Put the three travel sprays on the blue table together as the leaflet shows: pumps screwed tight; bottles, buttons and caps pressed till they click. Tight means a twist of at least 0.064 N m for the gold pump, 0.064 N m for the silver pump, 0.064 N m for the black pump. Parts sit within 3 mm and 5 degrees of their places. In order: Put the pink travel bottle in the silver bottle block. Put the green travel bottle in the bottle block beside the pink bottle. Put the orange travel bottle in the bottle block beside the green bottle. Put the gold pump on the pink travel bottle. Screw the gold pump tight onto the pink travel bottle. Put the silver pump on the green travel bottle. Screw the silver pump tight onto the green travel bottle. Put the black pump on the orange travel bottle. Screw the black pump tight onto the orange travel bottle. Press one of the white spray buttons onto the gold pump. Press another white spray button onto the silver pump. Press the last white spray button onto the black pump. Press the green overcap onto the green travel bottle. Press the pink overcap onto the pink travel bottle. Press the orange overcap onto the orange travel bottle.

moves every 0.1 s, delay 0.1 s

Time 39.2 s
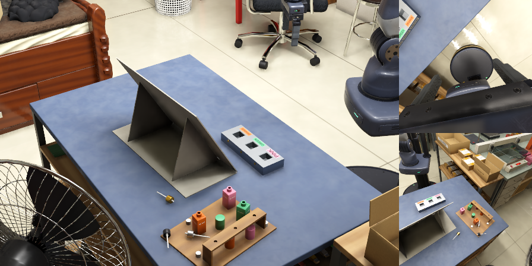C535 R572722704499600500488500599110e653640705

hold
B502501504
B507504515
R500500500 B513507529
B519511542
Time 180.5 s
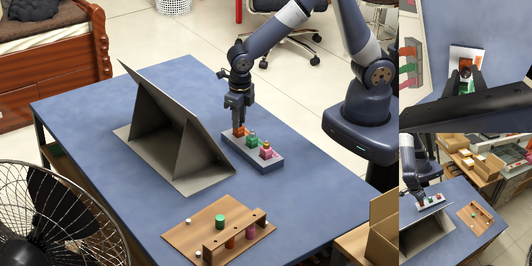C535 R528770648500600500545500589027e588653659

R500500501500450500500
R500499500500449500500
R501500500499448500500
R501500500499449500500
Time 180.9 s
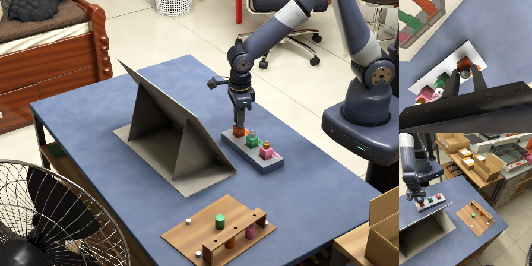C535 R528770648500600500470500595027e587653659

R500500501500449500500
R500499501500449500500
R500499500499448500500
R500499500499449500500
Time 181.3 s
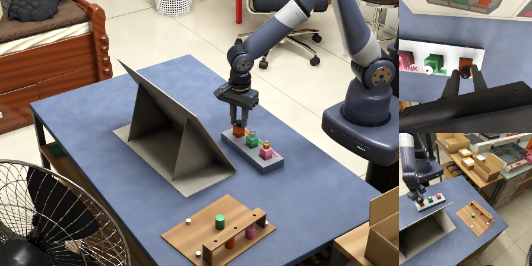C535 R528770648500600500411500546027e587653659

R501500500500449501500
R501500500500449501500
R500500500500449500500
R500500501500449500500
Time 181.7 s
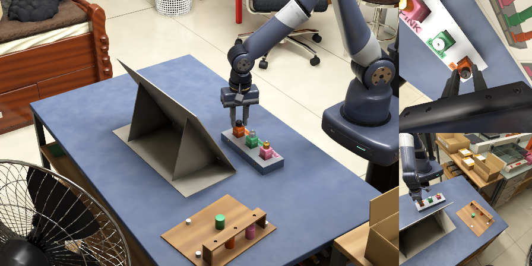C535 R528770648500600500404500470027e588653659

R501499501499449500500
R501499501499449500500
R500500500500449500500
R500500500500452500500
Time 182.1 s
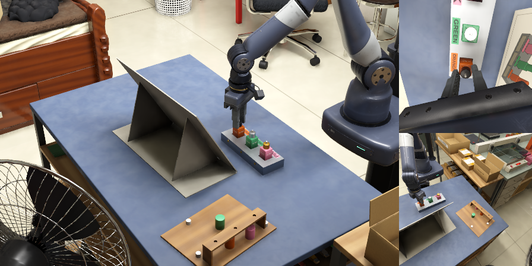C535 R528770648500600500453500412027e588653659

R500499500500470500500
hold
hold
R501500500499500500500
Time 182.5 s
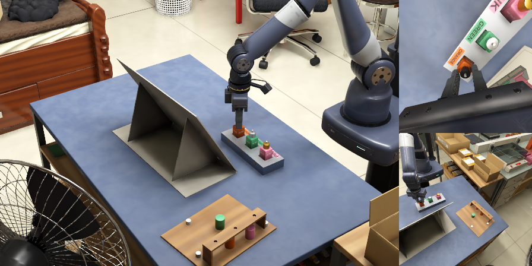C535 R528770648500600500497500400027e587653659

hold
R500500501500500500500
R500499501
R499497501
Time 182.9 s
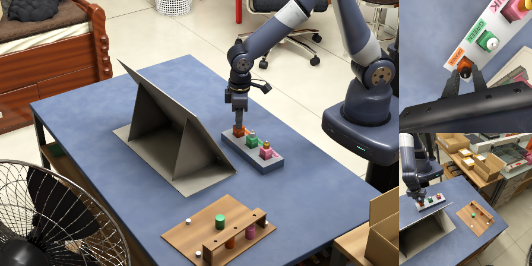C535 R528770648500600500497500400027e587653659

R498495502
R498497502
hold
hold
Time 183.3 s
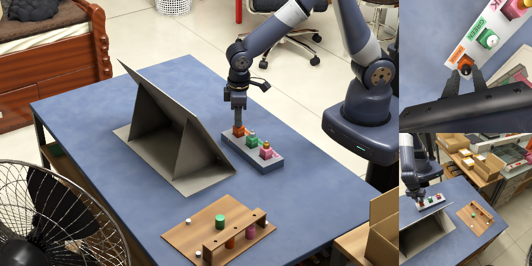C535 R527769649500600500497500400027e588653660

R501499500500500500473
hold
hold
hold
hold
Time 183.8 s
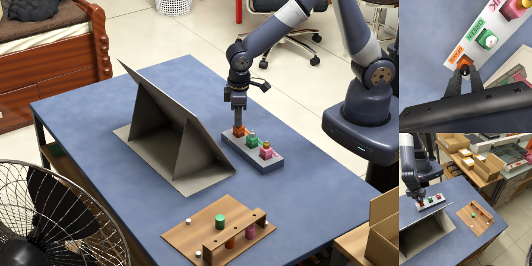C535 R527769648500600500497500400019e588653660

R502499501
R503500500
R504502500
R504504500
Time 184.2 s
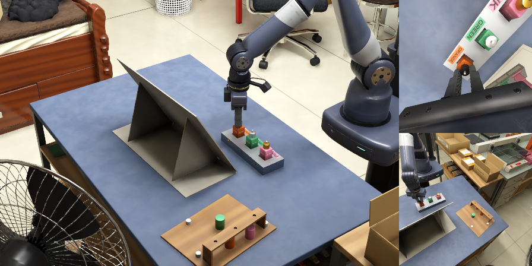C535 R528769648500600500497500400019e588653659

hold
hold
R504504500500522499500
R504504500500543499500
R504504500500551499500
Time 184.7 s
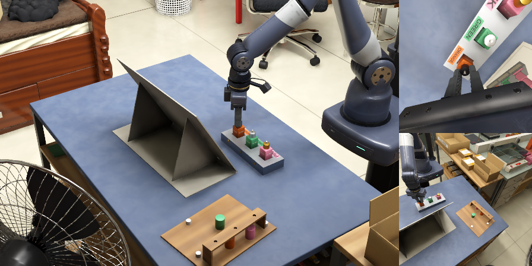C535 R528769648499600500484500401019e588652659

R503504499500552499500
R503504499500552499500
R503504498500552499500
R502504498500552499500
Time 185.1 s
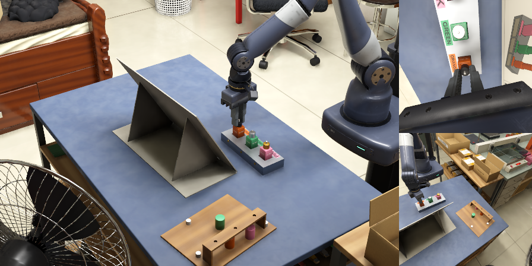C535 R528769649499600500419500441019e588652660

R502504498500551499500
R501504497499552499500
R501504497499552500500
R500504497500552500500
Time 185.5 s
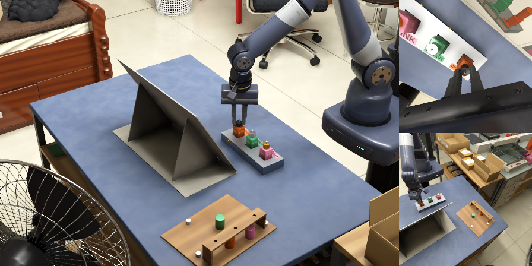C535 R528769649500600500401500514019e588652660

R499504497500551500500
R499504497499552500500
R498504498499552500500
R498504498500552501500
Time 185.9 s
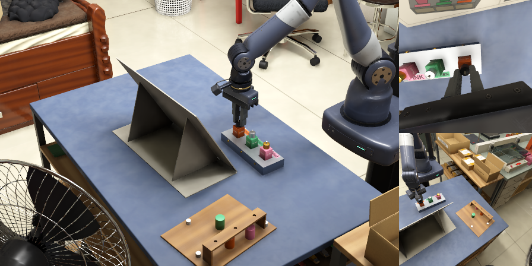C535 R529769649501600501440500580019e588653659

R498504499500552501500
R497503499500552501500
R497503500500552501500
R497503500500552501500
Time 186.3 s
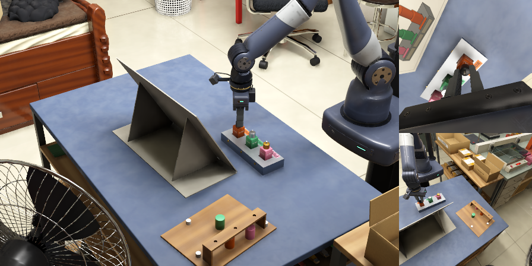C535 R529769648501600500513500599019e588653659

R497503501501551501500
R498503501501552501500
R498503502501552500500
R498503502501552500500
